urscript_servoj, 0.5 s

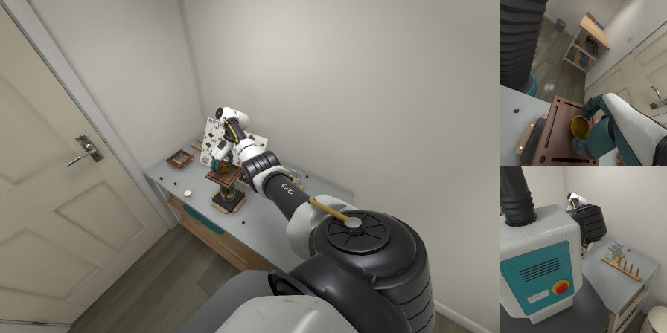R joints 55 21 41 49 -105 -98, 550 -334 971, 0 0 -100, 0 100 0, 40, tips 15 20 124, 24 75 125, 6 74 125, -10 40 66, -21 39 59. Torso joints 456. Base. Head -41 46. Camera 54 -58 1559, 52 -46 -72, -66 -75 0
servoj([0.9569, 0.3636, 0.7200, 0.8555, -1.8389, -1.7098])
rq_move(148)
set_thumb([0.015, 0.020, 0.124])
set_index([0.024, 0.075, 0.125])
set_middle([0.006, 0.074, 0.125])
set_ring([-0.010, 0.040, 0.066])
set_little([-0.021, 0.039, 0.059])
set_torso([0.456])
set_base([0.000, 0.000, 0.0000])
set_head([-0.7180, 0.8016])

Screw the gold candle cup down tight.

servoj([0.8443, 0.3933, 0.9168, 0.9291, -1.7950, -1.5025])
rq_move(195)
set_thumb([0.017, 0.044, 0.118])
set_index([0.022, 0.061, 0.123])
set_middle([0.006, 0.060, 0.121])
set_ring([-0.010, 0.040, 0.060])
set_little([-0.021, 0.039, 0.054])
set_base([0.000, 0.000, -0.0001])
